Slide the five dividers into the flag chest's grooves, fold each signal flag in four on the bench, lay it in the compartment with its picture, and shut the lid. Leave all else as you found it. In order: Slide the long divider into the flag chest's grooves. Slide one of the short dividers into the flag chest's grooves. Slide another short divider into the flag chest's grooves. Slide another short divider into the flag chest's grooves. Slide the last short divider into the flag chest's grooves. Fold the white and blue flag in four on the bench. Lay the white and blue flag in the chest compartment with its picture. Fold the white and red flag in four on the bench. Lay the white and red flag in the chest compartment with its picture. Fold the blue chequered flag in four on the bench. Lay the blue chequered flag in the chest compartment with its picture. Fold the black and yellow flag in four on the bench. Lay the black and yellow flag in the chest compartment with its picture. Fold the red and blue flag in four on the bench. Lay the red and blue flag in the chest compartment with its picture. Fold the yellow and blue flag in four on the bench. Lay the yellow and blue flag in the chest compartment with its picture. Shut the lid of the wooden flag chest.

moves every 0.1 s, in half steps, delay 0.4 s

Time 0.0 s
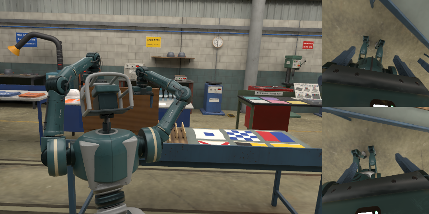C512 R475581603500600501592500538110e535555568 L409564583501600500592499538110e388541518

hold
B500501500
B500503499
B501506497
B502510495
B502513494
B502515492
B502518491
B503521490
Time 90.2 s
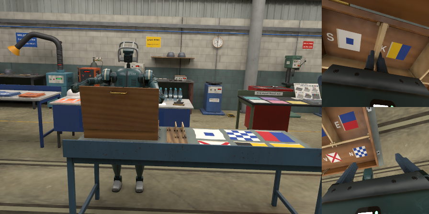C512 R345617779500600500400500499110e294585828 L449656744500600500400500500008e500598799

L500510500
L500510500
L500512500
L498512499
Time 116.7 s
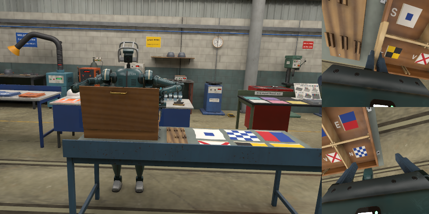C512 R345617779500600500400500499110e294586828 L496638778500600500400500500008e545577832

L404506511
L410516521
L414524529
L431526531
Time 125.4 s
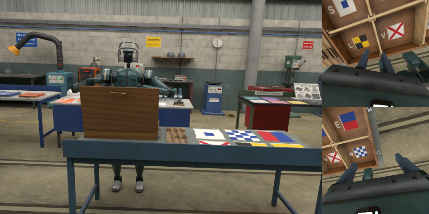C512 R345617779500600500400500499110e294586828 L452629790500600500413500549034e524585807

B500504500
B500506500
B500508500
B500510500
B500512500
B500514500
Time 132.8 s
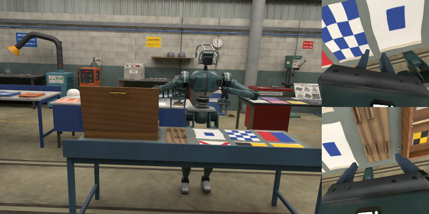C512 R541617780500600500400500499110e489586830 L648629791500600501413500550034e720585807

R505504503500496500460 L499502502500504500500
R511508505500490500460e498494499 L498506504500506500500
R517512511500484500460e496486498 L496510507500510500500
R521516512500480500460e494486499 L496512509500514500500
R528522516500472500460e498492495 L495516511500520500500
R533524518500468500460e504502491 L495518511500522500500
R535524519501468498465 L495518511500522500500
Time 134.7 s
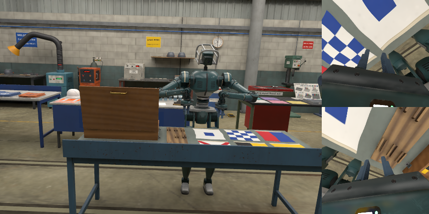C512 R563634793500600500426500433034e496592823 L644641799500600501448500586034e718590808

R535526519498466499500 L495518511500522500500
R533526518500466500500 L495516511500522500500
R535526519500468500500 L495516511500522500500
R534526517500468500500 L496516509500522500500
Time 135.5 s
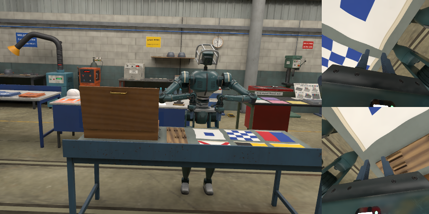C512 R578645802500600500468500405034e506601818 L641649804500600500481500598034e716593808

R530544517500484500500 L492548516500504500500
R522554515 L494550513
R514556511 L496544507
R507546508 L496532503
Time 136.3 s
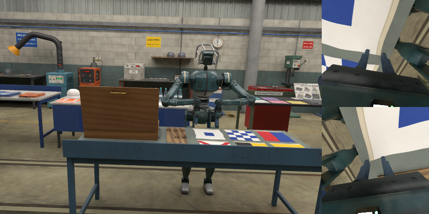C512 R589663809499600500500500400034e515610818 L639664809500600500500500600034e713599810

R500500500
hold
hold
R500506500500498500500 L501508498
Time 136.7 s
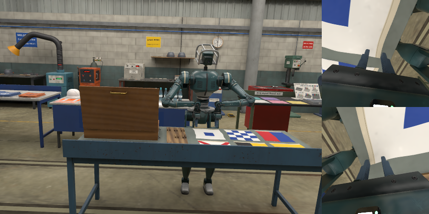C512 R589666809500600500500500400034e515611819 L639666809500600500500500600034e713600811

R500514500 L501516498
R500520500 L500524500e496504500
R500524500501500498500 L500528500498500499500e494504499
R500524500 L500524500
R500516500 L500518500
R500508500
hold
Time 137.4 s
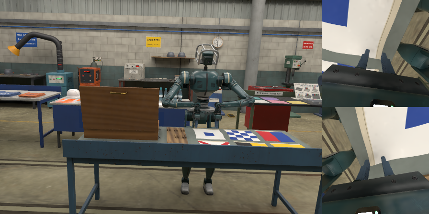C512 R589670809500600500501500400034e515612820 L639670809500600500500500600034e712601811

L500500500
hold
hold
R500502500 L500502500
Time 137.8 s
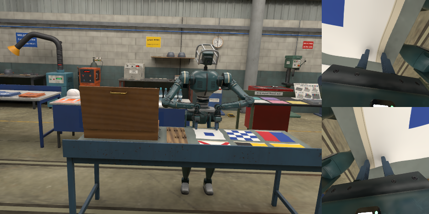C512 R589673809500600500501500400034e515612820 L639673809500600499500501600034e712602811

R500504500 L500506500
R500506500 L500506500
R502506501 L500506500
R502506501 L500506500
R500506500 L500506500
R500506500
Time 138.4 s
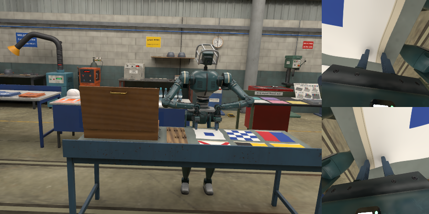C512 R589673809500600500501500400034e515612820 L639674809500600500499500600034e712602811

hold
L500504500
hold
hold
hold
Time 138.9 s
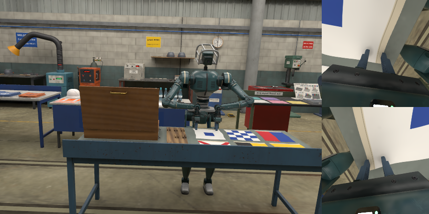C512 R589674809500600500501500400034e515612820 L639674809500600500500500600034e711602811

hold
R500506500500500500490 L500504500500500500490
hold
R500504500
R497504501503500499500
L501506498
R497506501
L501504498
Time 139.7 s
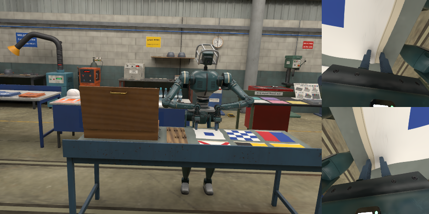C512 R590674809500600499501499400024e515613820 L639674809500600500500500600024e711602811

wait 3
R497506501502500501490 L501504498500500500490
hold
R499506502
L500506500498500499497
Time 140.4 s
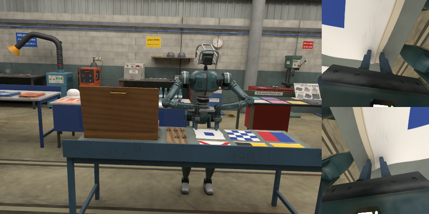C512 R590674809501600500501500400024e515612821 L639674809500600500500500600024e711602811

hold
L502504501
hold
hold
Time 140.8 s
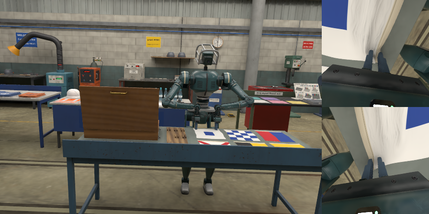C512 R590674809501600500501500400015e515612820 L638674809500600500500500600012e711602811

R499506502500500500493 L502506501500498500494
R499506502500500500493 L502506501500498500494
R497506501502500501493
R497506501
R497506501502500501495
hold
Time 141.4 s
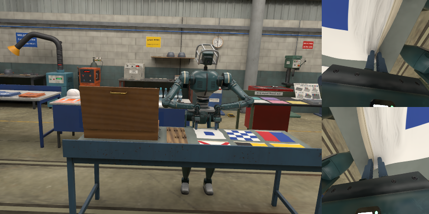C512 R590674809501600500501500400014e515613820 L638674809500600499499501600004e711603811

L504504500
hold
L503506499
hold
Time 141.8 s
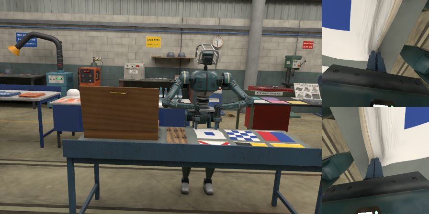C512 R590674809501600500501500400000e515612820 L638674809500600499499501600003e711603811

R497504501
hold
R497506501
hold
hold
hold
hold
hold
L503504499
hold
hold
L503506499
hold
hold
R497508501
hold
R497506501
hold
hold
L503504499
hold
hold
L503506499
hold
hold
hold
hold
hold
L503504499
hold
L503506499
hold
hold
hold
hold
hold
hold
L503504499
hold
L503506499
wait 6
L503504499
hold
hold
R498492499
R498484499499502502500
R498486499 L503504499500500500495
hold
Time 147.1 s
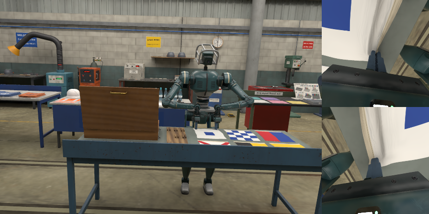C512 R590674809501600500501500400000e515613820 L638674809500600499499501600003e711603812

hold
hold
hold
L500500500
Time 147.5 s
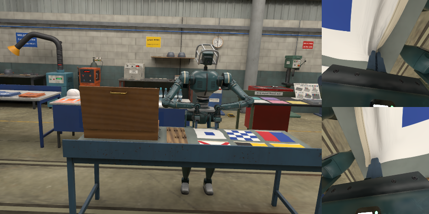C512 R589671809500600500500500400000e515612820 L638674809500600499499501600002e711603812

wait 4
R501500498500500500540
R503500495500500500540
R504502493500500500540
R503502495500500500534
R502502496
R502504496
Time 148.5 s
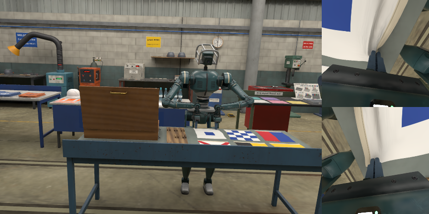C512 R589671809500600500501500400006e515612820 L638674809500600499499501600002e711603812

R501506498
R500506500
R500504500
hold
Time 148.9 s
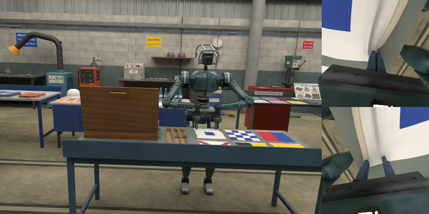C512 R590672808500600500501500400042e516612819 L638674809500600499499501600002e711603811

hold
R500502500
R500504500
R500506500
R500506500
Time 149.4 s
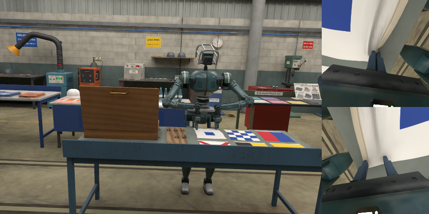C512 R590673808500600500501500400044e516612819 L638674809500600499499501600002e711603812

R500506500
R502506501
R502508501
hold
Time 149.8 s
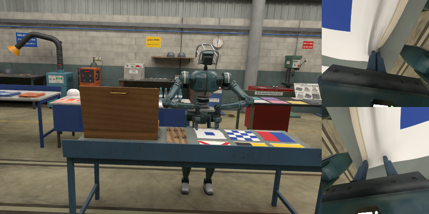C512 R590674808500600500501500400044e516613820 L638674809500600499499501600002e711603812

hold
hold
R500506500501500498490
R500506500501500498490
R499506502500500500490
R499506502502500501497
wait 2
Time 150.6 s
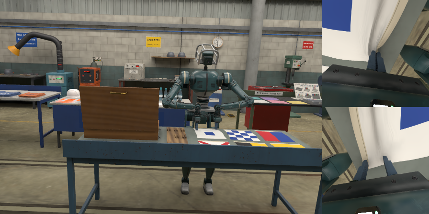C512 R590674807500600500501500400039e516613820 L638674809500600499499501600002e711603812

hold
hold
R499506502500500500490
R499506502500500500490
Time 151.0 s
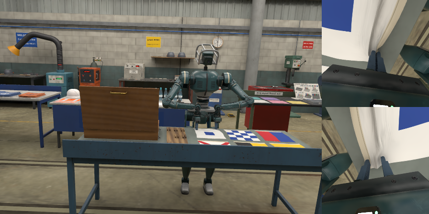C512 R590674807500600500501500400032e516613820 L638674809500600499499501600002e711603812

R499506502502500501497
hold
hold
hold
hold
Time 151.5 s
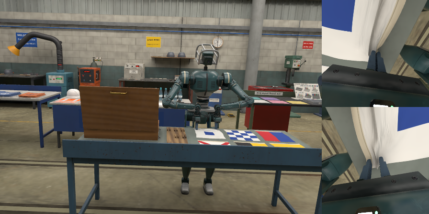C512 R590674808500600500501500400022e516613820 L638674809500600499499501600002e711603812

hold
R497506501500500500490
R497506501500500500490
R499506502500500500492
R499506502502500501494
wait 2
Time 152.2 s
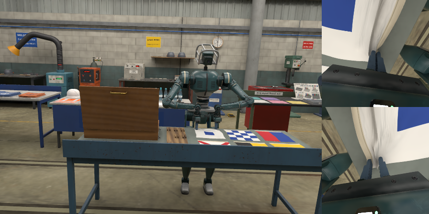C512 R590674807500600500501500400015e516613820 L638674809500600499499501600002e711603812

hold
hold
hold
hold
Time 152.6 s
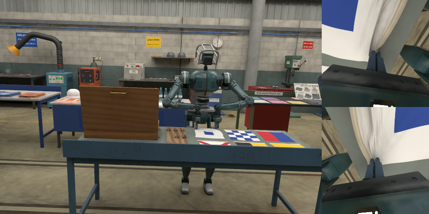C512 R590674807500600500501500400003e517613820 L638674809500600499499501600002e711603812

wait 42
R498500499 L500496496502500501500
R497494496503500499500 L499488493
R498484490504500500500 L501482489504500500500
R500476487504500500500 L500476487507500499500
R501472480507500499500 L499472479507500499500
R499470475509500500500 L499470475509500500500
R499470470511500501500 L500470469511500501500
R500474469513500500500 L501474465513500500500
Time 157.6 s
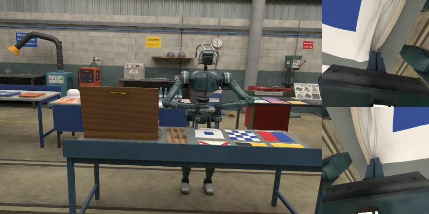C512 R590672806500600502501502400003e516612819 L638672808500600501499499600002e712601811

R499480466513500500500 L501480462513500500500
R498484463513500500500 L499484462513500500500
R499488462513500500500 L498488459513500500500
R499492462513500500500 L498490459514500498500
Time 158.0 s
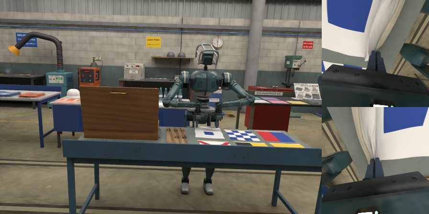C512 R590666801500600508500508400003e517609815 L638666802499600508499492600002e712597808

R499496462515500501500 L500494460514500498500
R500496460514500498500 L500498458513500500500
R498500459514500498500 L500502458513500500500
R497504461515500501500 L499504457513500500500
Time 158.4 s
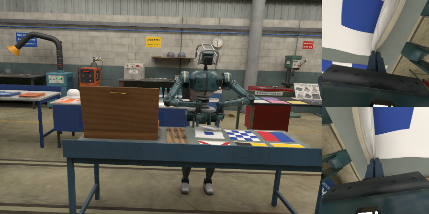C512 R590662793500598518501518402003e520607810 L638662794499598518499482598002e709595804

R499508462515500501500 L499506457513500500500
R501510462513500500500 L500508460513500500500
R499512462513500500500 L499512462513500500500
R498514463513500500500 L500516460514500498500
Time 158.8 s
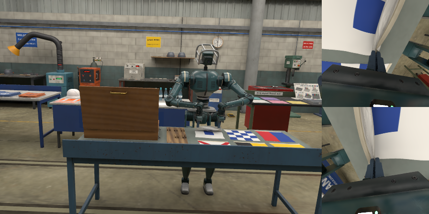C512 R590661784501595531501531405003e526605805 L638661783500595530499470595002e703594800

R500518464511500501500 L501518462514500498500
R499522466511500501500 L500520464512500499500
R500522473509500500500 L501522471509500500500
R499520479506500501500 L500520478506500501500
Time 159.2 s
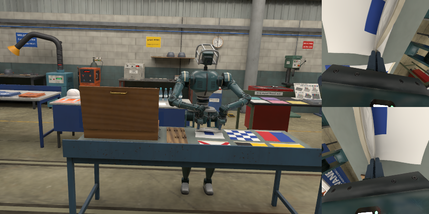C512 R590663776500592540501540408003e532604802 L638663775499592539500461592002e697594797

R498516486504500500500 L501516485504500500500
R500512491 L500512491
R500506496 L500506496
R499502497
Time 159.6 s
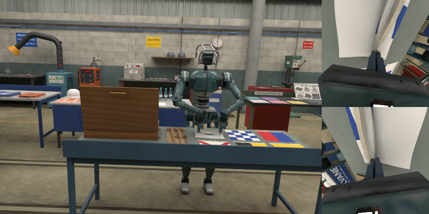C512 R590667769500588548500548412003e541603798 L639667768499588548499452588002e686595795

hold
hold
R500500500502500501500 L500500500503500499500
hold
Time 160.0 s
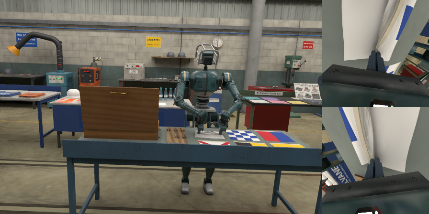C512 R590670767500587550500550413003e545603797 L638670766499587550500450587002e682596794

hold
hold
R499498497 L501500494
R499498493 L500498487
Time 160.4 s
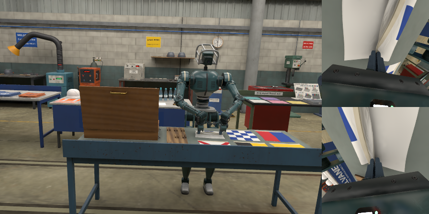C512 R590670767500586550500550414003e545603797 L638670765499586550499450586002e681596794

R501498489 L499496484
R501498489 L501496485
R500496491 L502498483
R499496493 L499498484
R498498495
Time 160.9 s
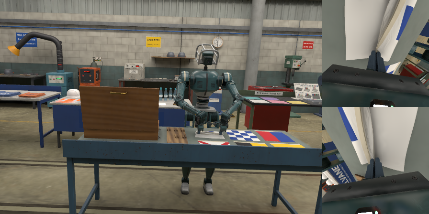C512 R589670766500586550500550414003e546603797 L638670764499586550499450586002e680596793

L500498496
hold
hold
hold
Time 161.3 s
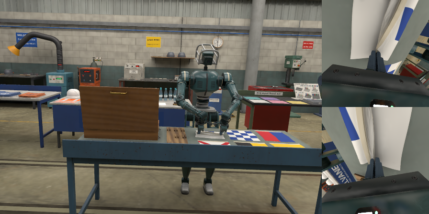C512 R590669764500586550500550414003e548602796 L639669761499586550499450586002e676595792

R501500498500500500537 L500500500500500500538
L501500498
R500498496 L502498496
L500498496
R502498496 L499498497
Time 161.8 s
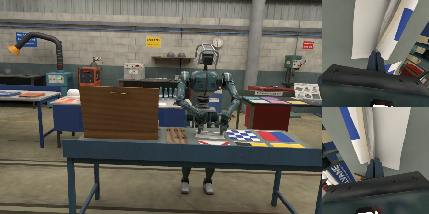C512 R590669764500586550500550414003e548602796 L638669760500586550499450586002e675594792

R502498496 L499498497
R500498496
R499498497 L499498497
hold
